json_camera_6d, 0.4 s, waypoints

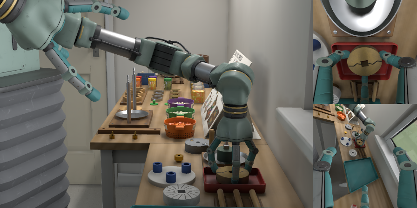R -108 -84 718, 62 36 70, 73 7 -68, 142, tips 0 -82 147, 71 41 147, -71 41 147. L 197 175 1127, 0 97 23, 90 -10 43, 77, tips 0 46 146, 41 -24 146, -40 -23 146. Base. Camera 1277, -1 -97 -22
{"right": {"position": [-0.108, -0.084, 0.718], "rotation": [0.295, -0.930, 0.219, 0.729, 0.072, -0.680], "gripper": 0.142, "thumb": [0.000, -0.082, 0.147], "index": [0.071, 0.041, 0.147], "middle": [-0.071, 0.041, 0.147]}, "left": {"position": [0.197, 0.175, 1.127], "rotation": [-0.445, -0.200, 0.873, 0.896, -0.104, 0.432], "gripper": 0.077, "thumb": [0.000, 0.046, 0.146], "index": [0.041, -0.024, 0.146], "middle": [-0.040, -0.023, 0.146]}, "base": [0.000, 0.000, 0.000]}

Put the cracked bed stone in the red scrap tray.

{"right": {"position": [-0.108, -0.084, 0.717], "rotation": [0.295, -0.930, 0.220, 0.729, 0.071, -0.680], "gripper": 0.142, "thumb": [0.000, -0.082, 0.147], "index": [0.071, 0.041, 0.147], "middle": [-0.071, 0.041, 0.147]}, "left": {"position": [0.198, 0.180, 1.127], "rotation": [-0.437, -0.199, 0.877, 0.899, -0.104, 0.424], "gripper": 0.082, "thumb": [0.000, 0.049, 0.146], "index": [0.043, -0.026, 0.146], "middle": [-0.043, -0.025, 0.147]}, "base": [-0.001, 0.000, 0.000]}
